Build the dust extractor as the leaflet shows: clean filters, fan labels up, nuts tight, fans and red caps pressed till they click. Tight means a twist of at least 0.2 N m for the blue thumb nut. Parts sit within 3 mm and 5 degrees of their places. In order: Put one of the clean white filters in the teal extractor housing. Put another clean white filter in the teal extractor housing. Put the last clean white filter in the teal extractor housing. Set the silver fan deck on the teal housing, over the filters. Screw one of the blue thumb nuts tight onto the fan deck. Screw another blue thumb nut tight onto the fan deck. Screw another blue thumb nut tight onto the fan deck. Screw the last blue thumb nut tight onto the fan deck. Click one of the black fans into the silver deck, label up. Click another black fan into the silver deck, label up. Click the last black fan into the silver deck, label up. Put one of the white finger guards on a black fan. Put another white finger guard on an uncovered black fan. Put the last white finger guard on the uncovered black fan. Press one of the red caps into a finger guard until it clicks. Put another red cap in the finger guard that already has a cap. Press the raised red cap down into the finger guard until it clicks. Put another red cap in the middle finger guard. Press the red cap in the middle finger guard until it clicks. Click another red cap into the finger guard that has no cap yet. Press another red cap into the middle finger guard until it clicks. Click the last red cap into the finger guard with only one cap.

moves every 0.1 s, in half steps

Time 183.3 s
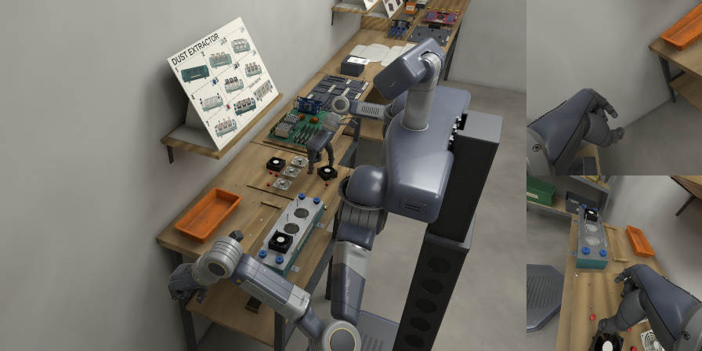C537 R551745591509598481414498448055t515499624i515594625m506544574r490540566l479540559e642703601 L452729429500600499589499455011t515471625i515435626m507456574r490460566l479461560e535717388

R537536579498514494500e512504490
R532534567499512496500e506508492
R524530548499508498500e502508496
R514524530499504498500
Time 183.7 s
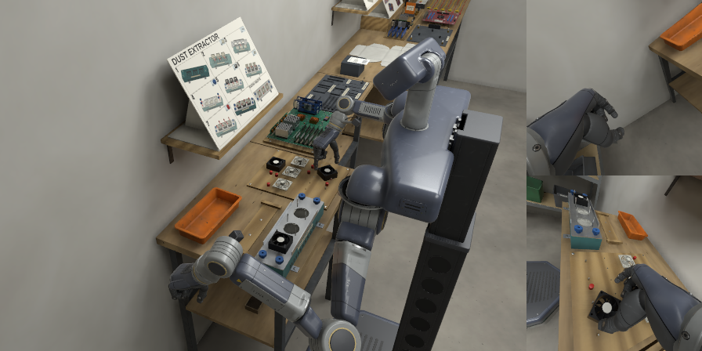C537 R558753606510597478410499456055t515499624i515594625m506544574r490540566l479540559e644704598 L452729429500600499589499455011t515471625i515435626m507456574r490460566l479461560e535717388

R506514513502502499500
hold
hold
hold
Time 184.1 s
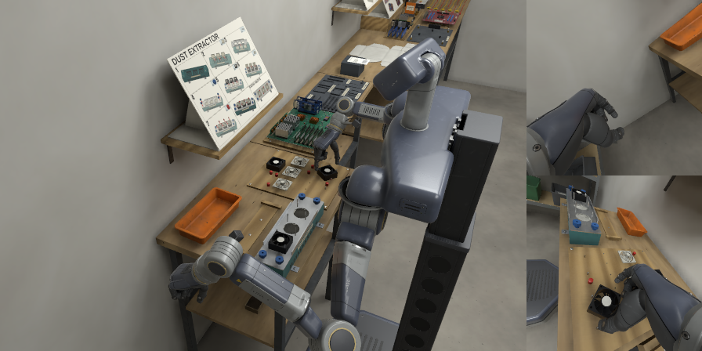C537 R559755608510597478410500457055t515499624i515594625m506544574r490540566l479540559e644705599 L452729429500600499589499455011t515471625i515435626m507456574r490460566l479461560e535717388

R506504498t500505500i500496500
R507512496500502500500t500506500
R505520496t500506500i500495500
R503524497t500506500i500495500
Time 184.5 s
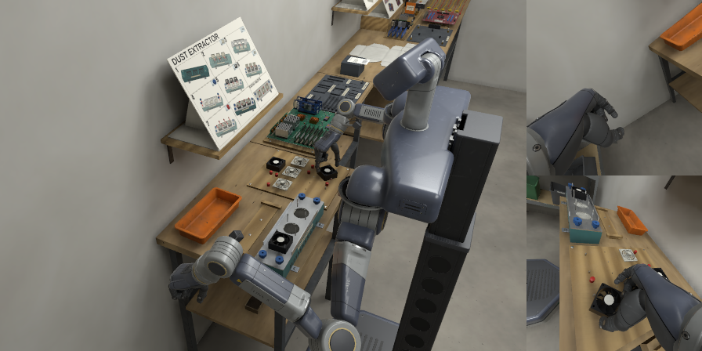C537 R559757607510597478410500457048t515504624i515590625m506544574r490540566l479540559e644706597 L452729429500600499589499455011t515471625i515435626m507456574r490460566l479461560e535717388

R502522499t500506500i500495500
R502516499t500505500i500495500
Rt500505500i500495500
Rt500504500i500495500
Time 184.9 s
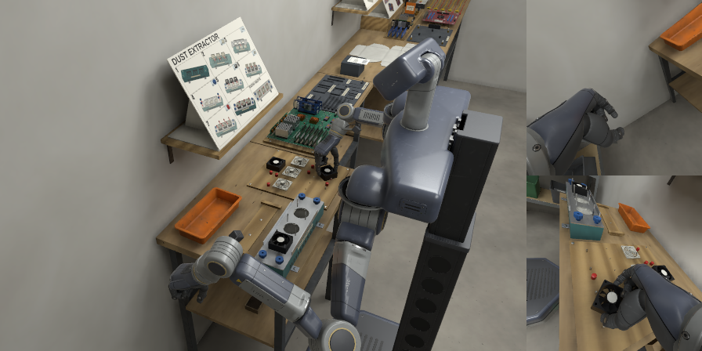C537 R559761607510597478410500457039t515510624i515584625m506544574r490540566l479540559e644708597 L452729429500600499589499455011t515471625i515435626m507456574r490460566l479461560e535717388

Rt500499500i500499500
Rt500507500i500493500m500500499r500500499
Rt501516499i501484499m500500497r500500497l500500497
Rt502523497i502478497
Rm500500497r500500497
Rt501523496i502478496m500500497r500500497l501500498
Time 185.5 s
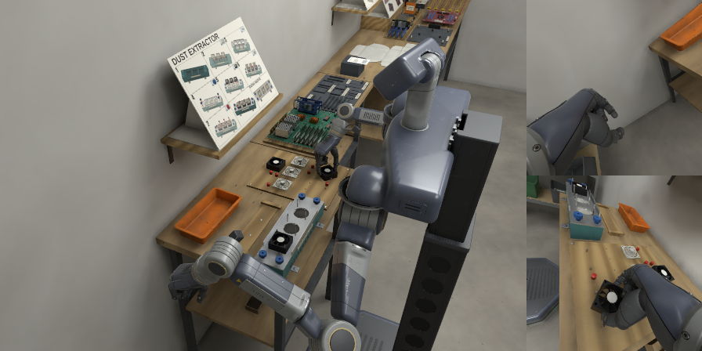C537 R559761607510597478410500457035t515512624i515581626m506544571r490540563l479540557e644708597 L452729429500600499589499455011t515471625i515435626m507456574r490460566l479461560e535717388

R502496499m500500497l501501498
R499484496m500500497r500500497l501501498
R497470490500498500500m500500497l500500498
R491454474500492500500m500500497r500501497l500500498e497476513
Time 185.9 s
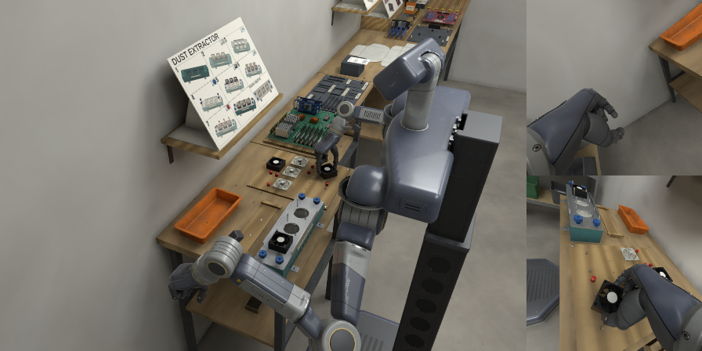C537 R559759606510597478410500457035t515512624i515581625m506544568r490540560l479540554e644707597 L452729429500600499589499455011t515471625i515435626m507456574r490460566l479461560e535717388

R481442456500488500500e492472519
R472444435500484500500m500500497r500501498l500501498e484478521
R465452420500482500500e474484524
R461460413500480500500e465488526
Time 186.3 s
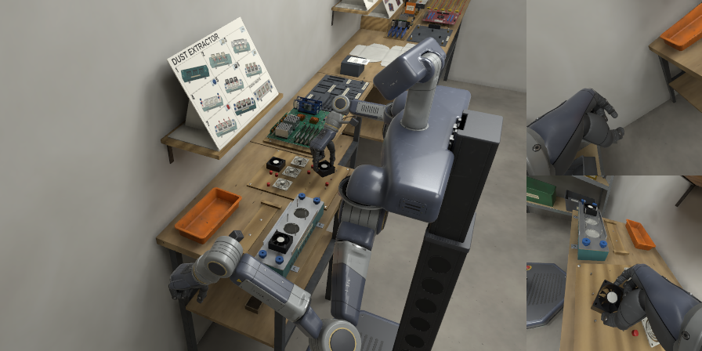C537 R553746593513597480415500447035t515512624i515581625m506544564r490541557l479541552e641702602 L452729429500600499589499455011t515471625i515435626m507456574r490460566l479461560e535717388

R460468408500480500500m500501499r499501499l500501499e456494528
R459474407498480501500e446494529
R459478407498480501500e436496529
R459480407500482500500e426496530
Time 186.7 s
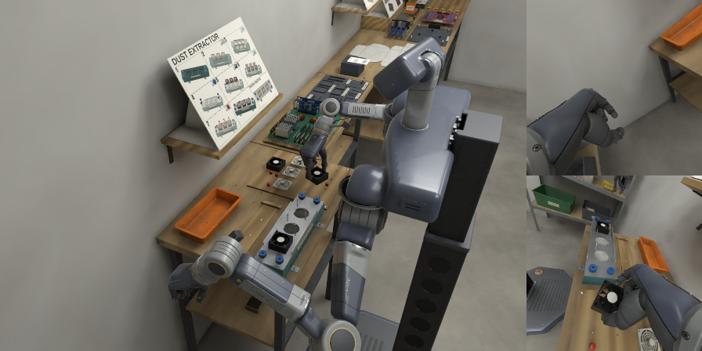C537 R544740573516597482425500434036t515512624i515581625m506545563r490542556l478542551e629700608 L452729429500600499589499455011t515471625i515435626m507456574r490460566l479461560e535717388

R458482405498482501500e416494528
R458484405498480501500e407494522
R458484405498480501500e396494516
R458484405498482501500e390492508
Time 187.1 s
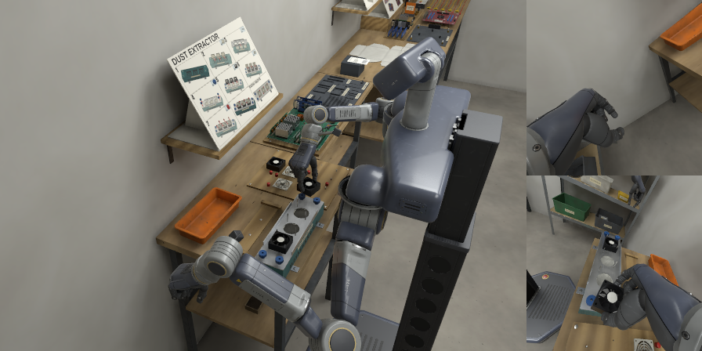C537 R535737554519597484434501425036t515512624i515581625m506545563r490542556l478542551e608698613 L452729429500600499589499455011t515471625i515435626m507456574r490460566l479461560e535717388

R461486405500482500500e389492501
R461488405500482500500e385492489
R459492407498480501500e387492479
R461500413500482503500
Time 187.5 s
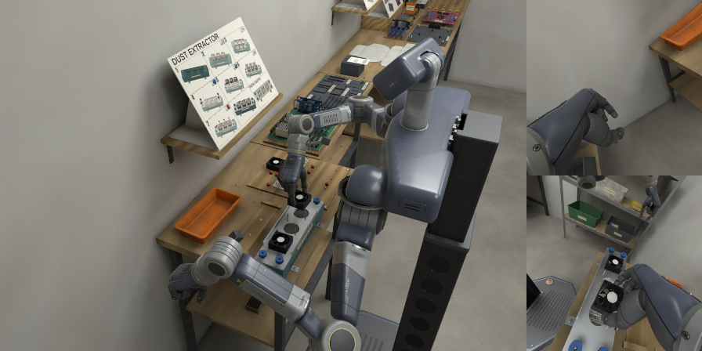C537 R525735531521597488448501415036t515512624i515581625m506545563r490542556l478542551e583696611 L452729429500600499589499455011t515471625i515435626m507456574r490460566l479461560e535717388

R469508425500486503500
R479514447498490501500
R490518469498494501500
R497514487
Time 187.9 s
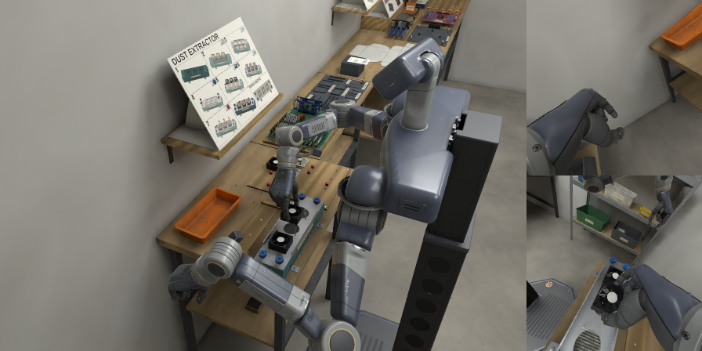C537 R519738518522597489455500411036t515512624i515581625m506545563r490542556l478542551e569698605 L452729429500600499589499455011t515471625i515435626m507456574r490460566l479461560e535717388

hold
hold
hold
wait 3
R503498503
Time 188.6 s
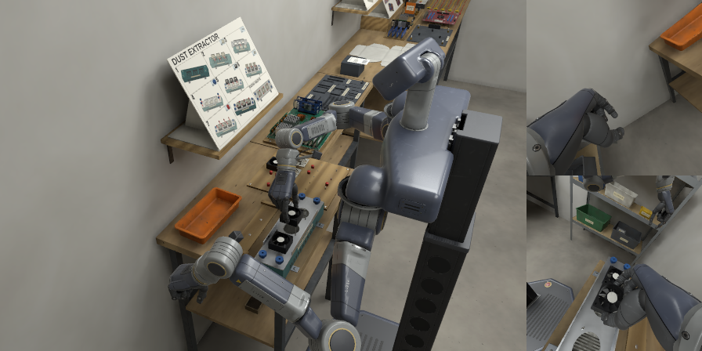C537 R519738518522597489455500411036t515512624i515581625m506545563r490542556l478542551e569698605 L452729429500600499589499455011t515471625i515435626m507456574r490460566l479461560e535717388

hold
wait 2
R503500500
R503502500499498498500
R504506499497498497500
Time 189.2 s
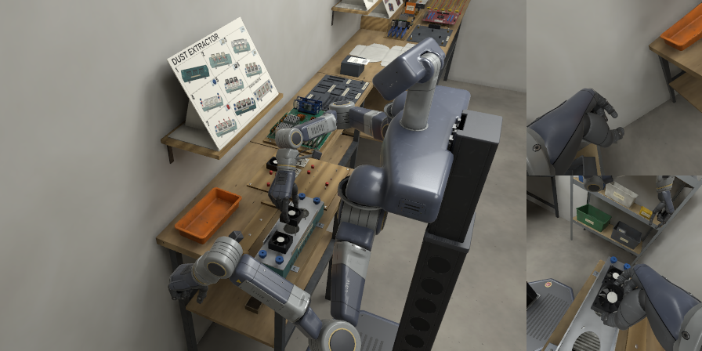C537 R519739518522597489455500410036t515512624i515581625m506545563r490542556l478542551e569698605 L452729429500600499589499455011t515471625i515435626m507456574r490460566l479461560e535717388

R503508500
R503510500e501500502
R503508500
R501508502
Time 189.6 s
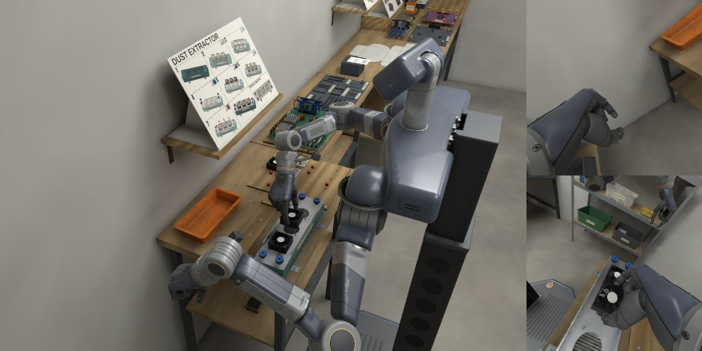C537 R519741518523597488456500410036t515512624i515581625m506545563r490542556l478542551e569699605 L452729429500600499589499455011t515471625i515435626m507456574r490460566l479461560e535717388

R504510502
R506512501
R503510500
R503508500
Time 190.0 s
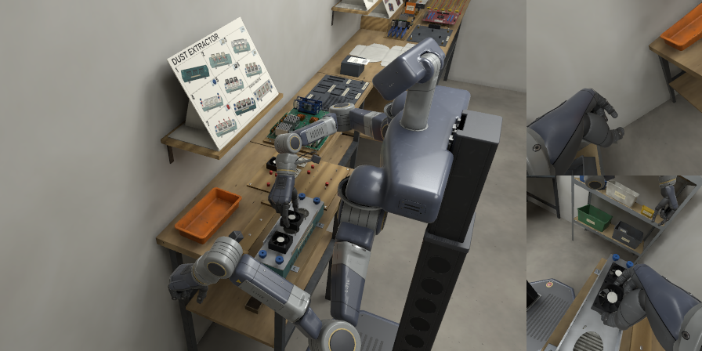C537 R519743518523597488456500410036t515512624i515581625m506545563r490542556l478542551e569700604 L452729429500600499589499455011t515471625i515435626m507456574r490460566l479461560e535717388

R503508500
R503508500
R503508500
R503510500
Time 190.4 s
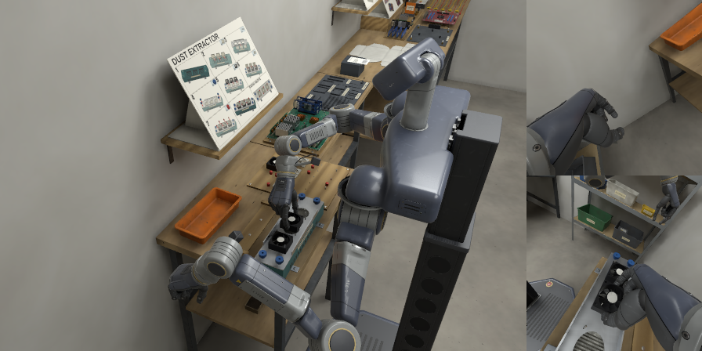C537 R519745518523597488456500410036t515512624i515581625m506545563r490542556l478542551e570702604 L452729429500600499589499455011t515471625i515435626m507456574r490460566l479461560e535717388

R501510502
R501508502
R503508500
R503508500
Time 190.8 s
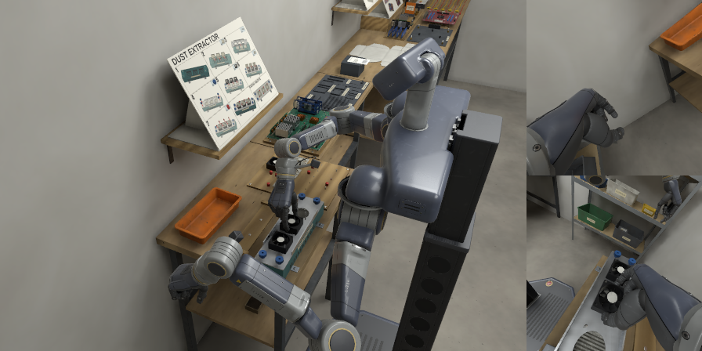C537 R519748518523597488456500410036t515512624i515581625m506545563r490542556l478542551e570703604 L452729429500600499589499455011t515471625i515435626m507456574r490460566l479461560e535717388

R503508500
R503508500
hold
hold
R504504502t502523497r500501499
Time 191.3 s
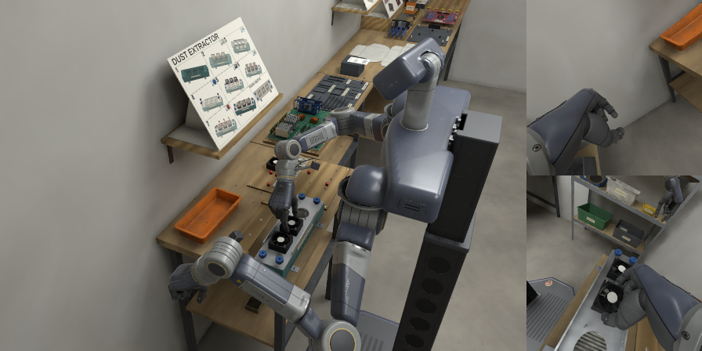C537 R519749518523597488456500410036t515512624i515581625m506545563r490542556l478542551e570704604 L452729429500600499589499455011t515471625i515435626m507456574r490460566l479461560e535717388

R504510502
R504514502
R504516502
R504520502e503504500
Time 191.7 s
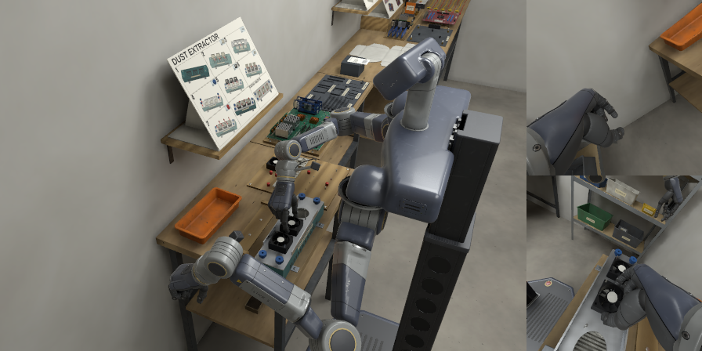C537 R519750518523597488456499410036t515512624i515581625m506545563r490543556l478542551e571704603 L452729429500600499589499455011t515471625i515435626m507456574r490460566l479461560e535717388

R504524502e503506500
R504522502e504508499
Re504508499
R504510502
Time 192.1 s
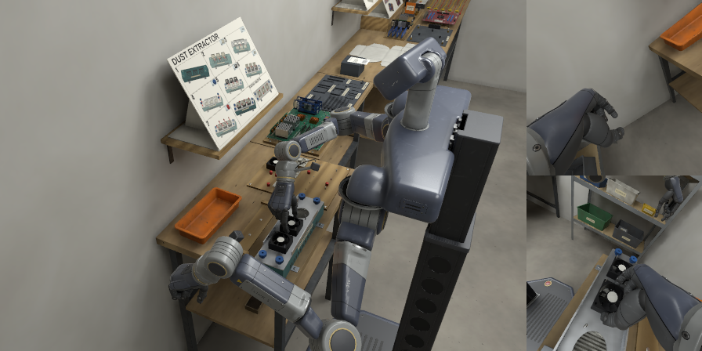C537 R519750518523597488456499410036t516512624i515581625m506545563r490543556l478542551e570704603 L452729429500600499589499455011t515471625i515435626m507456574r490460566l479461560e535717388

R504502502
R504496502
R504490502
R504490502
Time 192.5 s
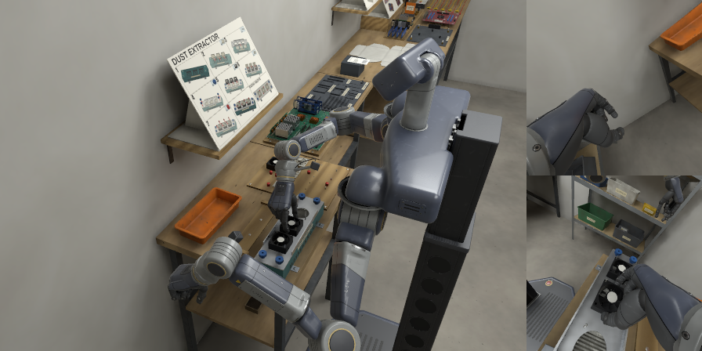C537 R519749518523597488456500410036t515512625i515581625m506545563r490543556l478542551e570704604 L452729429501600499589499455011t515471625i515435626m507456574r490460566l479461560e535717388

hold
hold
R503492500
R503498500
hold
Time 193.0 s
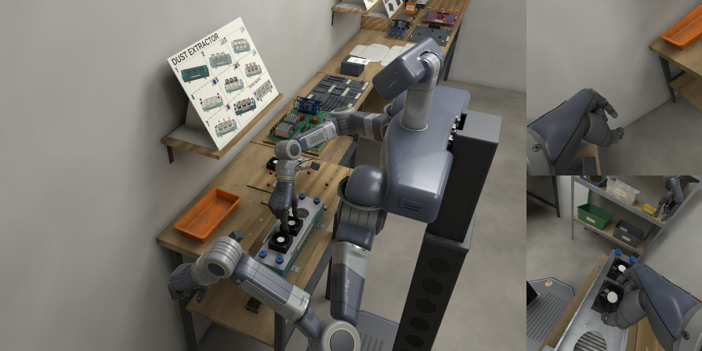C537 R519749518523597488456499410036t515512625i515581625m506545563r490543556l478542551e571704604 L452729429500600499589499455011t515471625i515435626m507456574r490460566l479461560e535717388

hold
hold
R503498500
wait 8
R503494500t502512499i501487499
R503492500t500501500i500499500
R503490500t500499500i500501500
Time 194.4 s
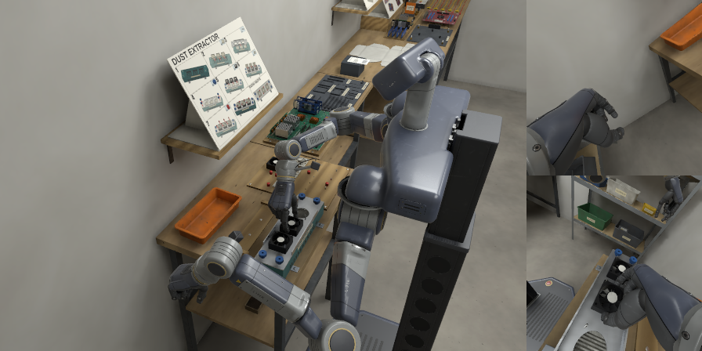C537 R519749518523597488456500410037t514511625i515582625m506545563r490543556l478542551e570704604 L452729429500600499589499455011t515471625i515435626m507456574r490460566l479461560e535717388

R503488503t500498500i500503500
R502480509500502500500t500497500i500503500
R501468517501506502500t500493500i500506500m500499502r500499502l500499501
R498460538504518502500t501489500i501511500m500499506r500499504l500498504
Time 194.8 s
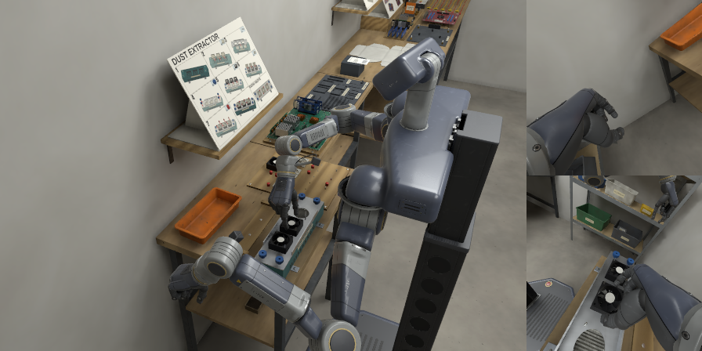C537 R519744519522597488454500411043t514508625i514586625m506545563r490542556l478542551e571702605 L452729429500600499589499455011t515471625i515435626m507456574r490460566l479461560e535717388

R497458559504530502500i501508500l501497504
R497466575504534502500i500504500m500500506r500499506l501499505e558470533
R498478582506536501500m500500506r500500504
R495488585508538501500m500500505r500500503l500500503
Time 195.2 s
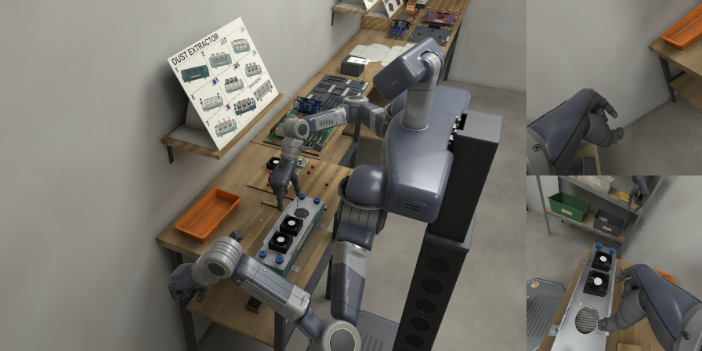C537 R518737535518597487434502425055t515499625i515594625m506544571r490541562l479540557e583696612 L452729429500600499589499454011t515471625i515435626m507456574r490460566l479461560e535717388

R493496586507536502500r500500502
R495500585507536502500t500501500r500500502l500500502e557488513
R496502586507538502500e555486509
R495504588507536502500r500499501l501500501e553488508
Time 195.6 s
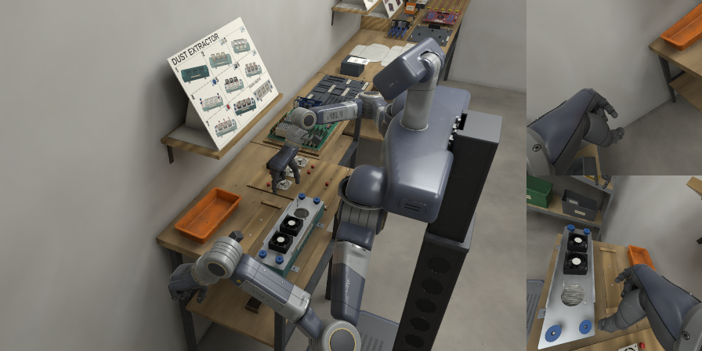C537 R516737554513598487415504448055t515499625i515594625m506544574r490541565l478540559e597693615 L452729429500600499589499455011t515471625i515435626m507456574r490460566l479461560e535717388

R495504588507536502500r500499501
R495506585507538502500
R495508585507538502500
R495508585507536502500e531492500
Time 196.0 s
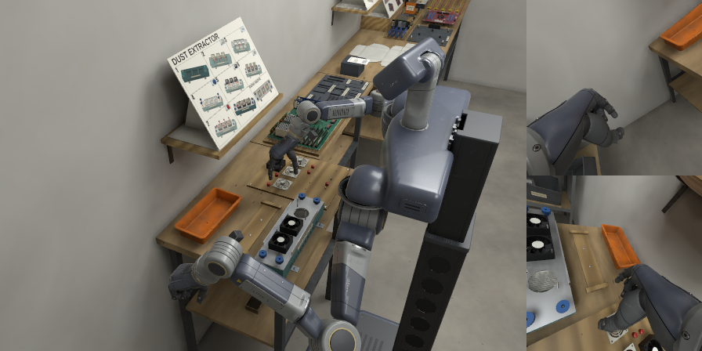C537 R514739573508599489404505474054t515500625i515594625m506544574r490540566l479539559e607693615 L452729429500600499589499455011t515471625i515435626m507456574r490460566l479461560e535717388

R495508585507536502500e523490499
R495510585508536501500e520496499
R495510585507536502500e514498499
R493512583507538502500e510496500
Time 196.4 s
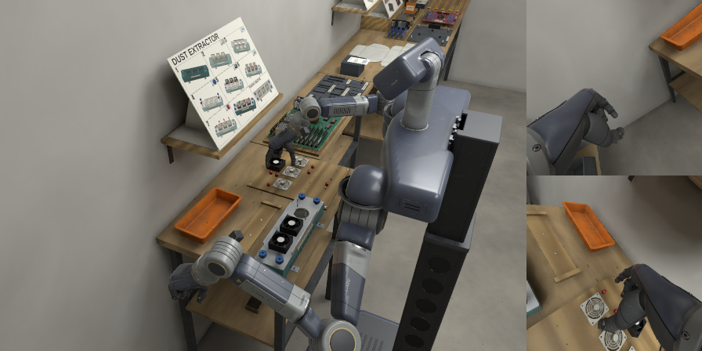C537 R512741592504600492400505502054t515500625i515594625m506544574r490540566l479539559e612691615 L452729429500600499589499455011t515471625i515435626m507456574r490460566l479461560e535717388

R495514585507538502500
R493518583507536502500
R494524580507536502500
R494532575507536502500
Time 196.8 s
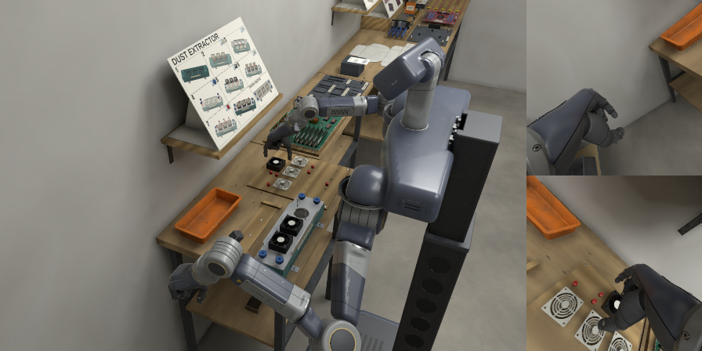C537 R510745611502600496405503530054t515500625i515594625m506544574r490540566l479539559e613693614 L452729429500600499589499455011t515471625i515435626m507456574r490460566l479461560e535717388

R497540565507534502500e490516498
R499542545507524502500
R498534525504514502500
R500520510
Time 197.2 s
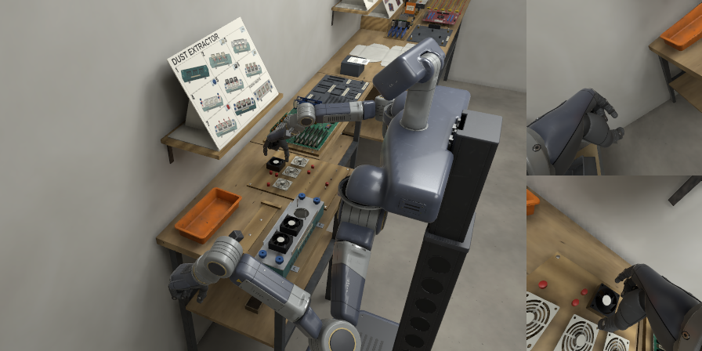C537 R509754622500600499412500548054t515500625i515594625m506544574r490540566l479539559e611697614 L452729429500600499589499455011t515471625i515435626m507456574r490460566l479461560e535717388

hold
hold
hold
hold
R503502500t499503500i500496500
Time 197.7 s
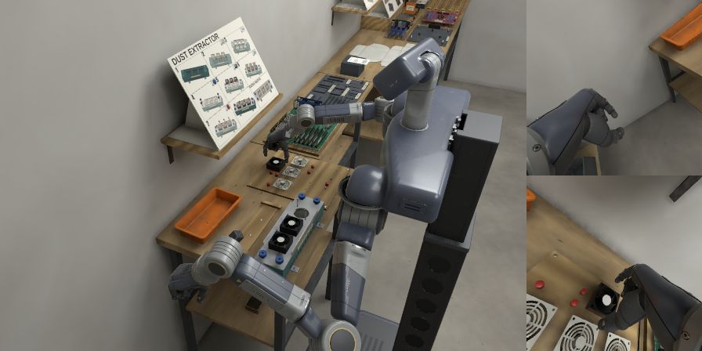C537 R509755622500600500412500548054t515500625i515594625m506544574r490540566l479539559e611698613 L452729429500600499589499455011t515471625i515435626m507456574r490460566l479461560e535717388

R501506502i500495500
R501512502t500503500i500495500
R503516500502500499500t500503500i500495500
R503520500t500503500i500495500
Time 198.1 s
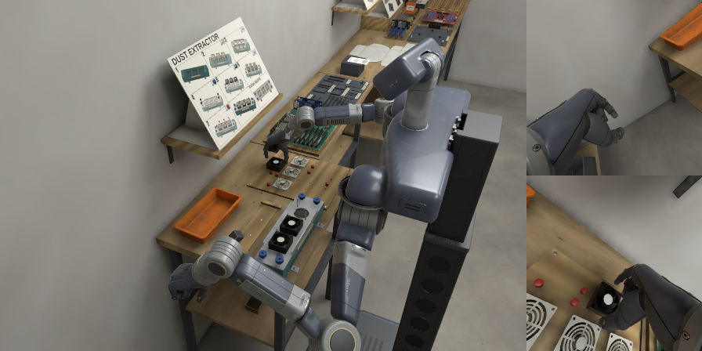C537 R509758622500600500412500548048t515503625i515588625m506544574r490540566l479539559e611699613 L452729429500600499589499455011t515471625i515435626m507456574r490460566l479461560e535717388

R502520499t500503500i500495500
R502514499t500503500i500495500
R502508499t500503500i500495500
Rt500503500i500495500
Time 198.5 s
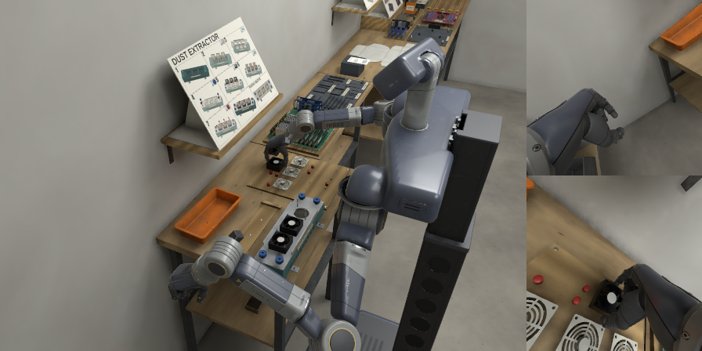C537 R509761622501600500412500548042t515506625i515583625m506544574r490540566l479539559e611701612 L452729429500600499589499455011t515471625i515435626m507456574r490460566l479461560e535717388

Rt500503500i500495500
Ri501500500
Rt501503500i501495500
Rt501511499i501487498m500500498r500500498l500500498
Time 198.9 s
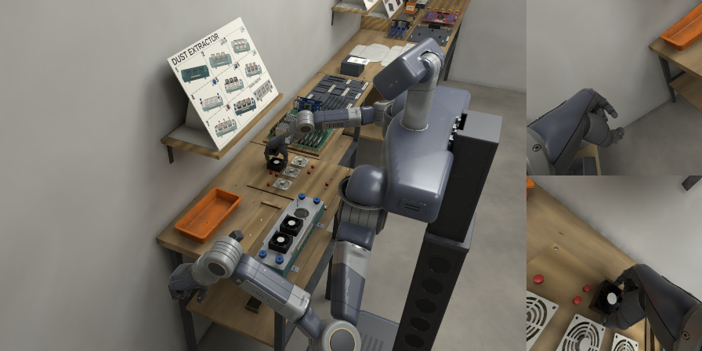C537 R509761622501600500412500548039t515508625i515580626m506544574r490540566l479539559e611701612 L452729429500600499589499455011t515471625i515435626m507456574r490460566l479461560e535717388

Rt501519498i502479496m500500497r500500497
Rt501521498i502479496m500500497l501500497
Rt501524497i502478496m500500497r500500497
Rm500500497r500500497l501501498
Rm500500497l500500498
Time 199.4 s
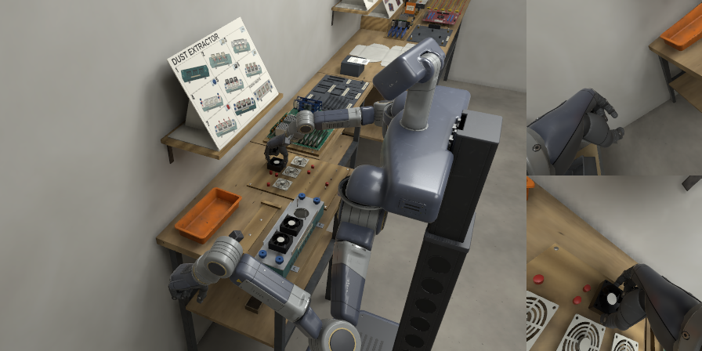C537 R509761622501600500412500548037t515509624i515578625m506544569r490540561l479540556e611701612 L452729429500600499589499455011t515471625i515435626m507456574r490460566l479461560e535717388

Rm500500497r500500497l500500498
R502498499
Rm500500497r500501497l500501498
hold
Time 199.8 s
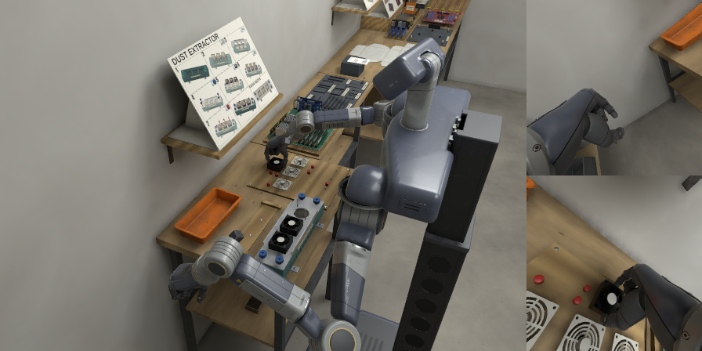C537 R509761622501600500412500548037t515509624i515578625m506544565r490541558l479540553e611701612 L452729429500600499589499455011t515471625i515435626m507456574r490460566l479461560e535717388

Rm500500497l500501498
hold
R503490497m500501498r500501499l500501499
R502476493500498500500e499482506
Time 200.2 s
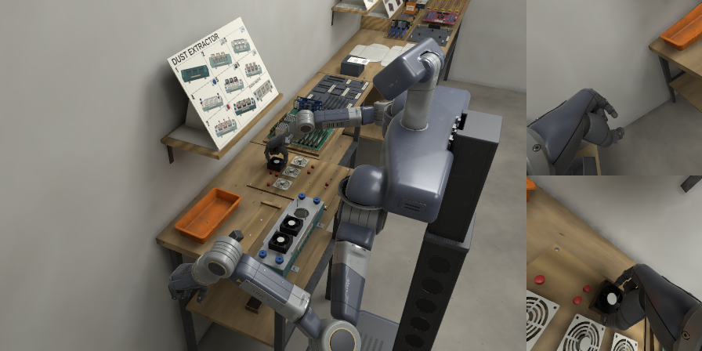C537 R509761622501600500412500548037t515509624i515578625m506544563r490541557l478541552e611701612 L452729429500600499589499455011t515471625i515435626m507456574r490460566l479461560e535717388

R504460483500490500500e506472508
R510448468500476500500r499501499l500500499e514470507
R514446454500466500500e521468506
R514452444500464500500e515468506
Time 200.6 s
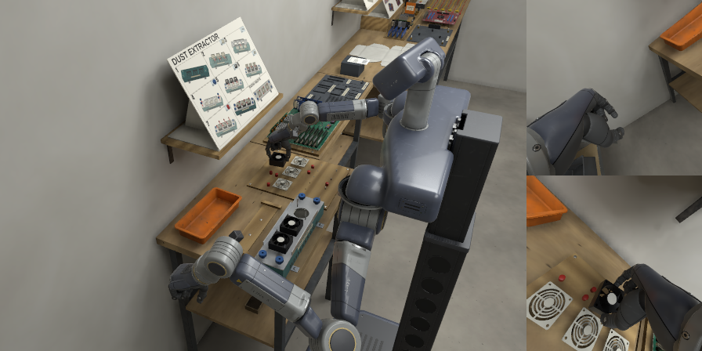C537 R511749614500600501405500530037t515509624i515578625m506545562r490542556l478542551e614694614 L452729429500600499589499455011t515471625i515435626m507456574r490460566l479461560e535717388

R514460439498464501500
R515466433498462501500
R516472432500462500500
R518476431499462498500
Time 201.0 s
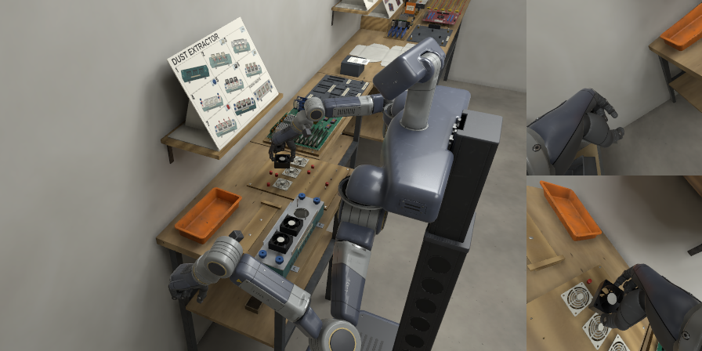C537 R514742599500600501400500502037t515509624i515578625m506545562r489542556l478542551e617690614 L452729429500600499589499455011t515471625i515435626m507456574r490460566l479461560e535717388

R518478428499464498500
R518478428500464500500e500488503
R517480429500462500500e495488504
R517482429500462500500e490494503
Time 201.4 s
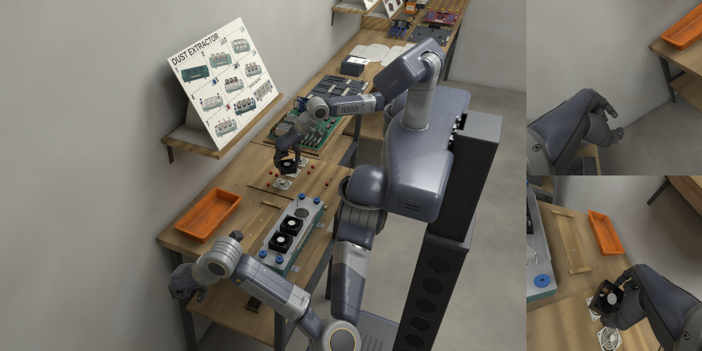C537 R517738585500600501403500477037t515509624i515578625m506545562r489542556l478542551e617688615 L452729429500600499589499455011t515471625i515435626m507456574r490460566l479461560e535717388

R518484428499464498500e488496505
R518484428497464500500
R517484429498464501500
R518484428500464500500
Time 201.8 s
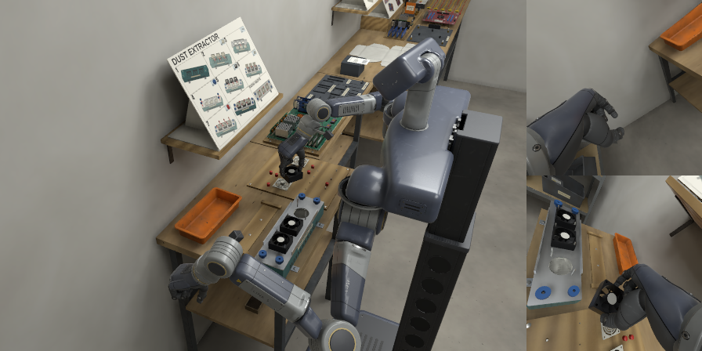C537 R521735568500600501415500448037t515509624i515578625m506545562r489542556l478542551e614688615 L452729429500600499589499455011t515471625i515435626m507456574r490460566l479461560e535717388

R518486428499462498500
R518488428499462498500e463496505
R518490428500464500500
R518494428500464500500
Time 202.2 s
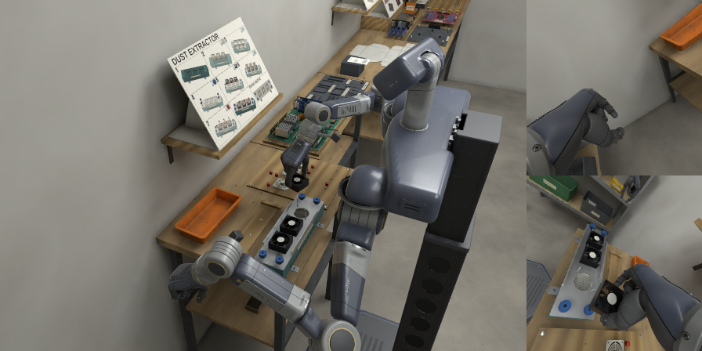C537 R525732552500600501433501426037t515509624i515578625m506545562r489542556l478542551e605687616 L452729429500600499589499455011t515471625i515435626m507456574r490460566l479461560e535717388

R518502428500464500500
R518514431500464500500
R515524443498470501500e458514493
R512528461498480501500
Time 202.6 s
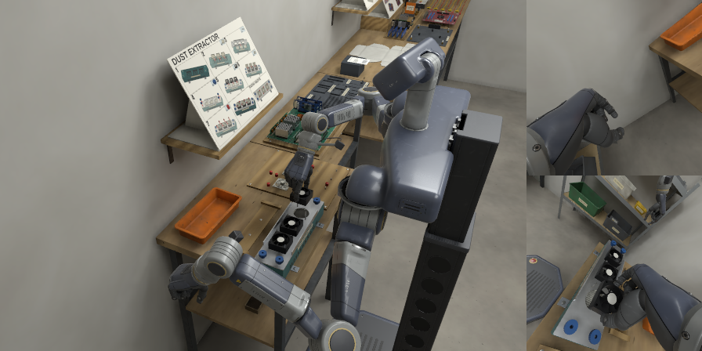C537 R528736538500600501453501412037t515509624i515578625m506545562r489542556l478542551e595690615 L452729429500600499589499455011t515471625i515435626m507456574r490460566l479461560e535717388

R508522478500490500500
R504510492500496500500
hold
hold
Rt500522497i503477495r500501500
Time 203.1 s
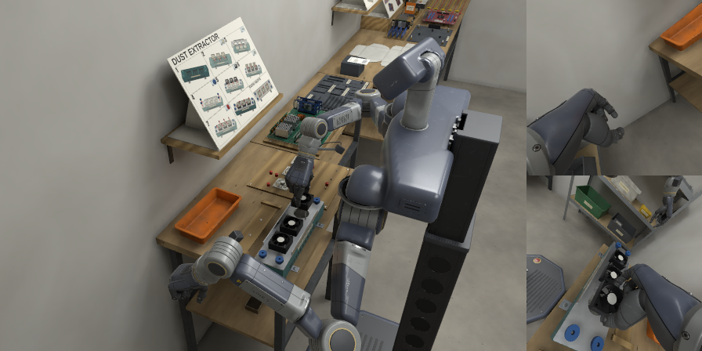C537 R529739536500600501456501410037t515509624i515578625m506545562r489542556l478542551e593691615 L452729429500600499589499455011t515471625i515435626m507456574r490460566l479461560e535717388

hold
R501500502497500500500
R500502500496500498500
R500506500496500498500
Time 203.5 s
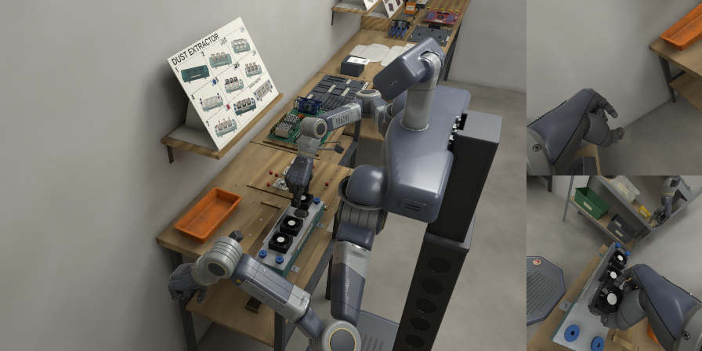C537 R528739536500600499456499410037t514509624i516578625m506545562r490543556l478542551e593692614 L452729429500600499589499455011t515471625i515435626m507456574r490460566l479461560e535717388

R501508502
R501508502
R503508500
R503510500
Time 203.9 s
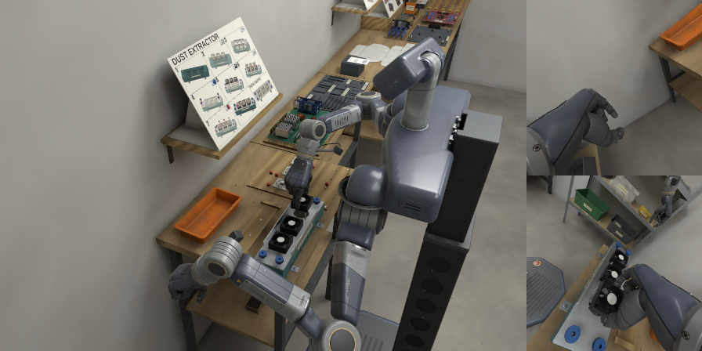C537 R528740536501600498456499410037t514509624i516578625m506545562r490543556l478542551e593694614 L452729429500600499589499455011t515471625i515435626m507456574r490460566l479461560e535717388

R503510500t502523498i502478496
R504510499
R504512499
R503510500
